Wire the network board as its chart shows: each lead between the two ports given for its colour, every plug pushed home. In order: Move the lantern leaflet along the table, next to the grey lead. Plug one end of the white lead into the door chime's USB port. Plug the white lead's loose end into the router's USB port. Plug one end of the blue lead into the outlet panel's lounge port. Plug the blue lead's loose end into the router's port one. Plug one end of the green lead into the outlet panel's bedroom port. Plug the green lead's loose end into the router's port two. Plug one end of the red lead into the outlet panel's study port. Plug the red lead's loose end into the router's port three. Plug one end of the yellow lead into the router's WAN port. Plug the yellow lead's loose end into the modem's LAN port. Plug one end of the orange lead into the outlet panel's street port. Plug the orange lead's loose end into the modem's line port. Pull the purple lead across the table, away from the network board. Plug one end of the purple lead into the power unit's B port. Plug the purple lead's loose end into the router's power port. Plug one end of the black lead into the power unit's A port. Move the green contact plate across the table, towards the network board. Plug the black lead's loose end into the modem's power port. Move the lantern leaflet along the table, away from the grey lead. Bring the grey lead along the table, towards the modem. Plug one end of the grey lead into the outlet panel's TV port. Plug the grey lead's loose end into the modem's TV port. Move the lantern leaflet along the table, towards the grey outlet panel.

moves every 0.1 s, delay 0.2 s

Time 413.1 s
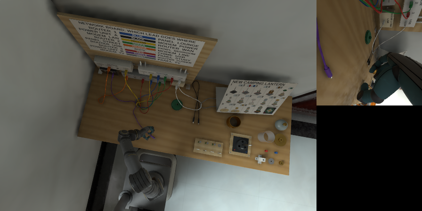C578 R494812265555572458560500580017t514519591i514560591m505537562e483723212

R501515501
R501528501
R501529501
hold
hold
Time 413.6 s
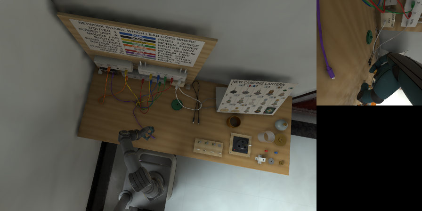C578 R494815265556572458560500580017t514519591i514560591m505537562e482724214

hold
R501500500
hold
R502507500
R503519499
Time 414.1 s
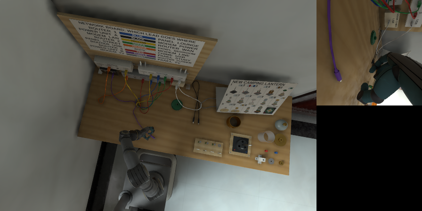C578 R494820265555572458560500580017t514519591i514560591m505537562e480726217

R505531497
R506538496
R506537496
R505533497
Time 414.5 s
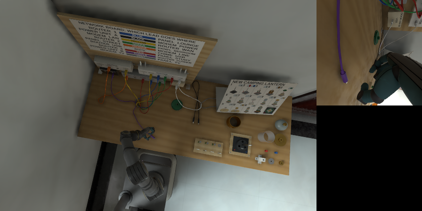C578 R494826265556572458560500580017t514519591i514560591m505537562e479728220

R504527498
R503521498
R503514499
R502507499
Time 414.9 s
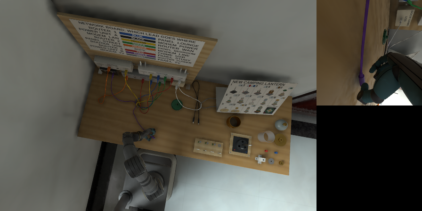C578 R496837264556572458560500580017t514519591i514560591m505537562e476733226

hold
Rt501500500
hold
Ri500500501
Rt501502501i500498501
R501501500499500500500t501505500i500496500
Ri500495500
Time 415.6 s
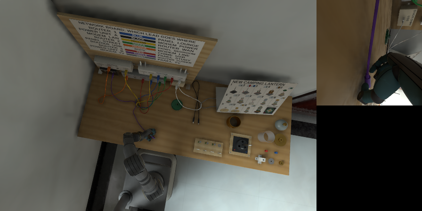C578 R496839263555572459560500580017t513519590i514560591m505537562e475735228

hold
Rt501502500i501495500
hold
Rt501502500i501495500
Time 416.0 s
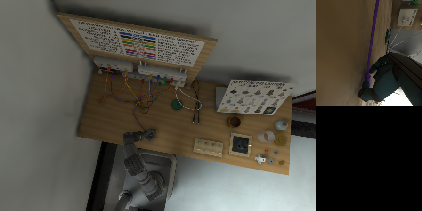C578 R496839264556572458560500580011t514523590i514557591m505537562e475735228

Rt501502500i501495500
Rt501502500
Rt501503500i501495500
hold
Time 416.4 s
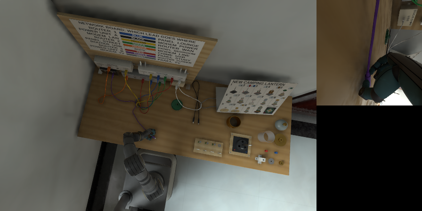C578 R496839264556572458560500580007t514525590i515553591m505537562e475735228

Rt500503500i500495500
R500502499
Rt500498500i500497500e496501499
Rt501501499i501497499m500500499
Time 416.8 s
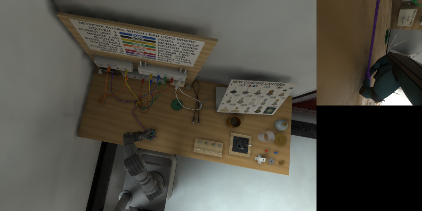C578 R496839264556572458560500580003t514528590i515550591m505537562e475735228

Rt501504497i501494497m500500497
Rt501508496i501492495
Ri501492496m500500497
Rt501508497m500500497
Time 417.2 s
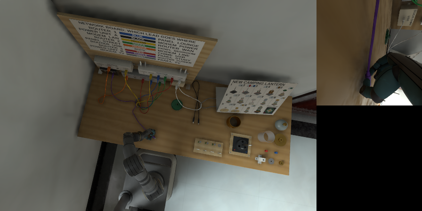C578 R496839264556572458560500580002t514528589i515549590m505537560e474735228

hold
R500499500m500500497
R500488500i501491497
R500473501500500500500
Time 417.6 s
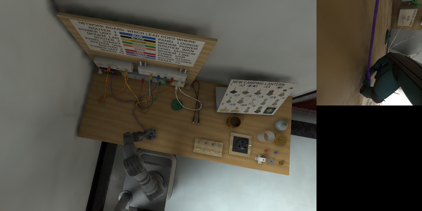C578 R496839264555572458560500580002t514528590i515549591m505537557e474735228

R501454501t501507497i501493497m500500498
R501442503500499500500t501504498i501496498m500500498
R499441509500496503500t501505497i501495497
R497449518500491506500t501506497i501494497m500501498
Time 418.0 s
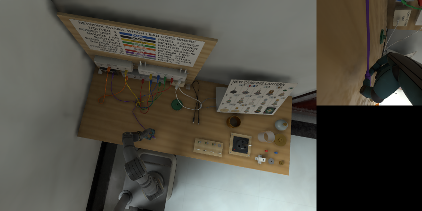C578 R496830264555572458560500580002t514528590i515548592m505537555e477731224

R495468529500486509500t501508496i501493496
R493486536500482511500
R492499541501480511500t501506498i501495498
R491503541501479511500t501505498i501496498
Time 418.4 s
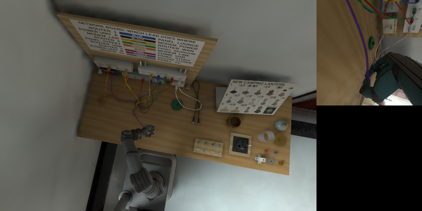C578 R495815270554576464551504586003t515528590i515548591m505538552e484723212

R490503541502478510500i501495498
R490502540502477510500t501507497i501494497
R490500539503477509500i501493496
R490498538504477508500t501508496
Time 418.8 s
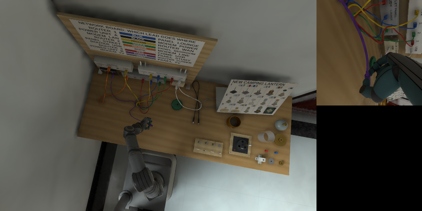C578 R491816284552583478529508595003t515528590i516548591m505538552e486723213

R490496536504476507500t501509496i502492496
R489495535505476506500t501510495i502491495
R489494533505476505500
R490492532505476505500
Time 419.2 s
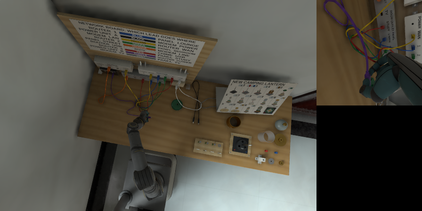C578 R488815297548587494502506600003t515528590i516548591m505538552e487723215

R490490530506476504500
R491489528506476503500
R490487526507476502500
R491487524507476502500
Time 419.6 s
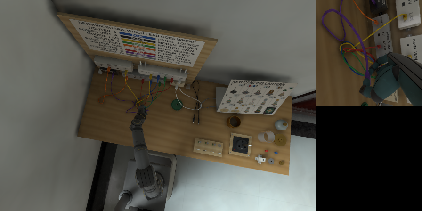C578 R484812308543589512474500597002t515528590i516548591m505538552e489724216

R491486522507477502500t501509496i501492496
R492485520507477501500t501508496i500492496
R493484518507477500500t501509496e511501504
R493483516508477500500t501508497e513501504
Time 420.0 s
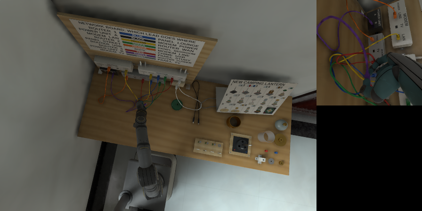C578 R480808317536589529450492586002t515528590i517548592m505538552e491724217

R493483514508477500500t501507497i502493497
R494483512509477499500t501508496i502492496
R494482510509477499500t501507497
R495483508509477499500t501508496
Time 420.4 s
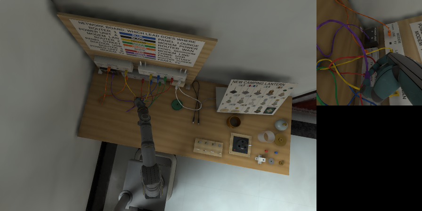C578 R477803322526585545429485569003t514528591i516548592m505538552e495724218

R496482506509478499500t501509496i500491495
R497483505510478498500t501510495
R498482507510478498500t501509496i501492495
R500483512510478498500t501506497i501494497
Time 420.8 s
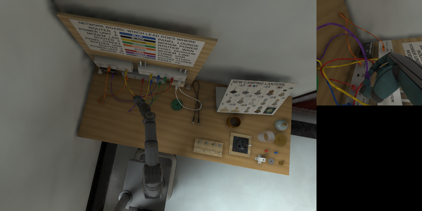C578 R475797325514579559413481546003t514528591i515548592m505538552e497725219

R504486528508482499500t501506498
R507489545506487499500t501507497
R511494561504493500500t501508496i502493496
R513498566502497500500t501509496i502492496
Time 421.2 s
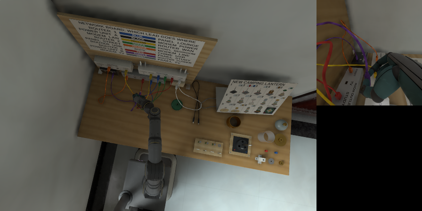C578 R475791331501572569405479523003t515528591i515548592m505538552e499727223

R513501561t501510495i502491495
R511501550t501510495i501490494
R506501531
hold
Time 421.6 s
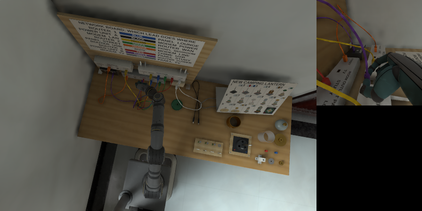C578 R479791352498571570404479518002t514528590i517548592m505538552e501740239

hold
Rt503508496i499492495
R501499500t502505498i498494497
Ri498495497
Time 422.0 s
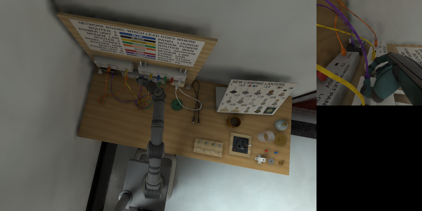C578 R480791357498571571404479518002t514528590i518547592m505538552e501749245

Rm500500501
hold
hold
R500501502506500499500
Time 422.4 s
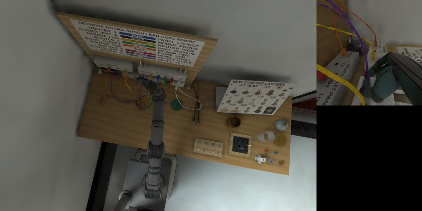C578 R480791358498570571404479518003t515528591i515548592m505538553e501749245

R499502504510500498500
R499502504510500498500
hold
hold
hold
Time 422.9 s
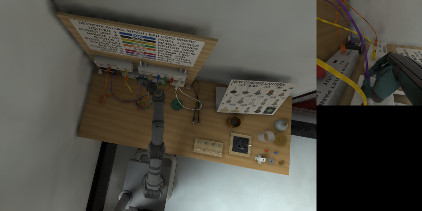C578 R479791359499565576404479516003t515528591i515548592m505538553e502748244

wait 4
R501498500
hold
hold
hold
